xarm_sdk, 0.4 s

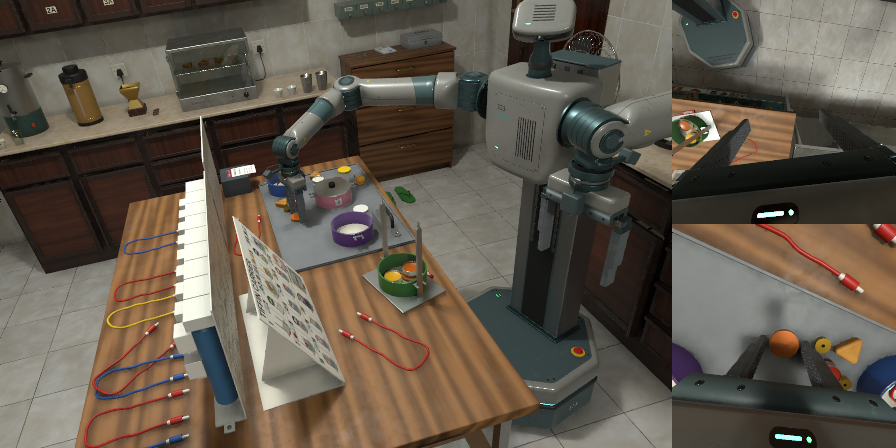R 680 -449 22, 0 0 -100, 0 -100 0, 66. L 506 501 306, 0 0 -100, 0 100 0, 128. Base. Camera 1219 963 915, -37 -76 -53, -86 49 -11
right.set_servo_cartesian([680.1, -448.6, 21.8, 179.9, 0.3, -0.1])
right.set_gripper_position(439)
left.set_servo_cartesian([506.4, 500.8, 305.7, -180.0, -0.1, -180.0])
left.set_gripper_position(850)
base.move(0.0, 0.0, 0.0)

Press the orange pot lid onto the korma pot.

right.set_servo_cartesian([679.7, -448.9, 21.6, 179.9, 0.2, -0.1])
right.set_gripper_position(173)
left.set_servo_cartesian([506.1, 500.7, 305.7, -180.0, 0.0, -180.0])
base.move(0.1, -0.2, 0.0)
